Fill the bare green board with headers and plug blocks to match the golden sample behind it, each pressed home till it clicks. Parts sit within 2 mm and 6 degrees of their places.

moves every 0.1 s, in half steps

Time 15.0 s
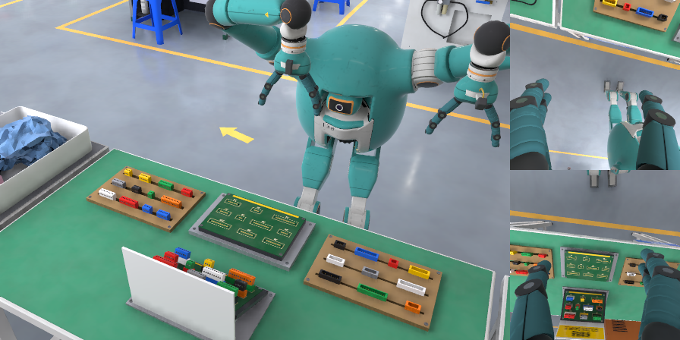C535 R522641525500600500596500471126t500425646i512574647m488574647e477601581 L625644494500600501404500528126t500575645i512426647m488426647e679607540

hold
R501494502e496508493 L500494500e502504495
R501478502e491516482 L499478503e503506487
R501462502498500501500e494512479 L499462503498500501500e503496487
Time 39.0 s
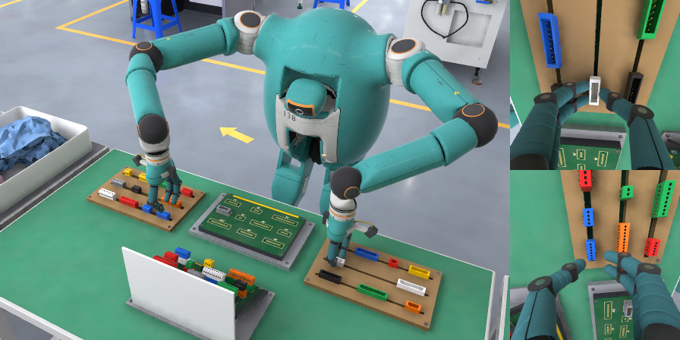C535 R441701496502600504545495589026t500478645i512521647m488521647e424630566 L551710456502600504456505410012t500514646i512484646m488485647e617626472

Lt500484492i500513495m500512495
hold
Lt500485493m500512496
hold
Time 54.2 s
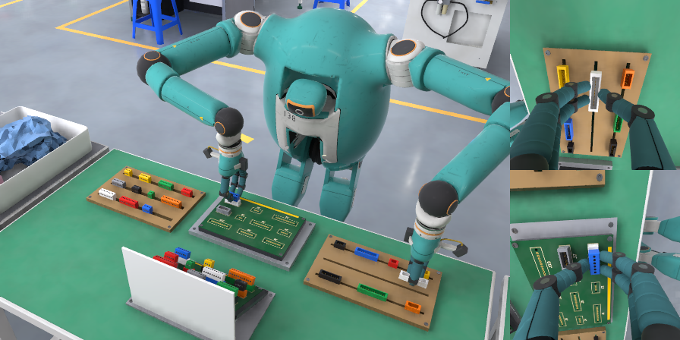C535 R485702507502600506545494589012t500484645i512514646m488514646e431632555 L592701435503600504456505411010t500513645i512486646m488486646e641618481

R501492502t500497500i500504500m500504500 L463436516
R496480502t500495500i500506500m500506500 L432458529
R479470506t500495500 L414480538502500499500
R457466517i500504500m500504500 L407494542
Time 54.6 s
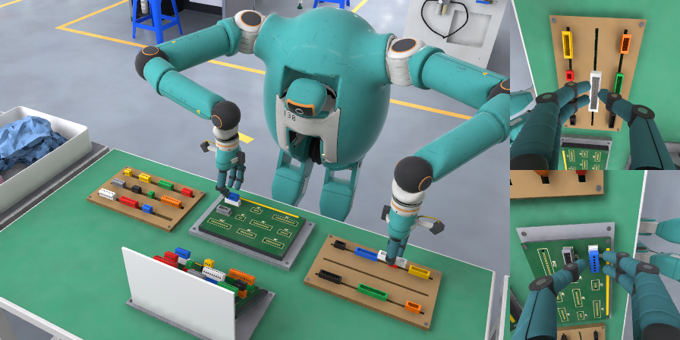C535 R482696508502600505545494589023t500479645i512519646m488519646e430630557 L577692442503600504456505410010t500513645i512486646m488486646e637615479

R433480527 L405500543
R417494535498500501500 L403500544
R410500538 L404502541e432504476
R410504538 L404502541503500501500
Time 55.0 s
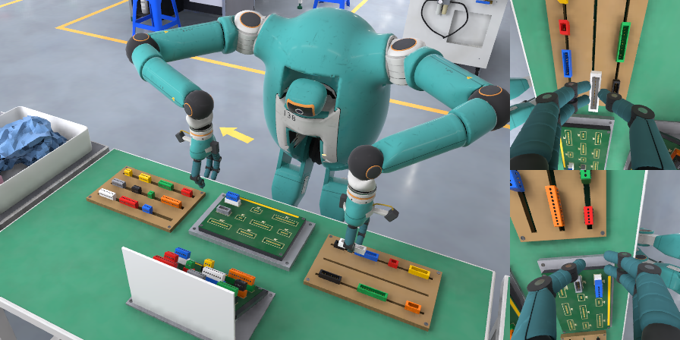C535 R464695516502600505545495589026t500478645i512521646m488521646e421626571 L556692451503600505456506411010t500513645i512486646m488486646e624616474

R418510532e474484564 L405502543
R433518527 L406500540
R459532516 L404502541
R482542509 L407502542
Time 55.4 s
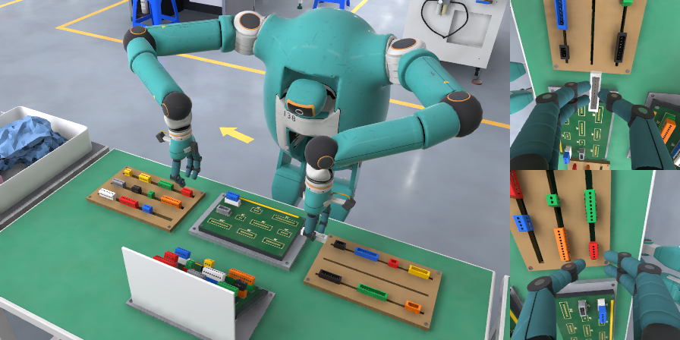C535 R452700521502600505545495589026t500478645i512521646m488521646e417625582 L535692460503600506456506411010t500513645i512486646m488486646e606618470

R495534503 L407500542
R500522500498500501500 L404500541500500500500
R502512499 L406502540
L405502543
